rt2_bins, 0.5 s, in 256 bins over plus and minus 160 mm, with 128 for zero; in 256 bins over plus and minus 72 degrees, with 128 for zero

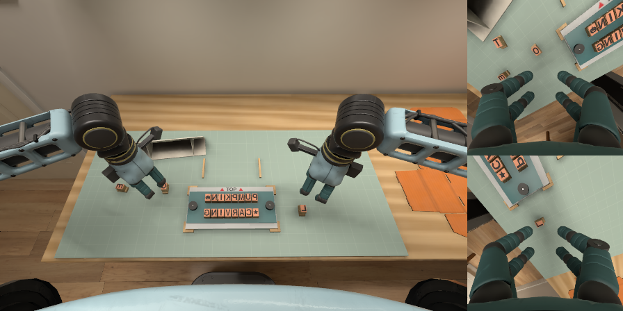R 346 -193 951, 0 0 -100, 89 -46 0, 35, tips 19 -26 131, 19 26 131, -19 25 131, -19 -26 131. L 350 209 951, 0 0 -100, -59 -81 0, 35, tips 19 25 131, 19 -25 131, -19 -25 131, -19 25 131. Base. Head 0 57. Camera 123 0 1431, 54 0 -84, 0 -100 0

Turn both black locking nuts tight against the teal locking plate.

1 128 128 128 128 128 128 175 128 128 128 128 128 128 128 128 128 128 128 128 128 128 128 128 128 128 176 128 128 128 128 128 128 128 128 128 128 128 128 128 128 128 128 128
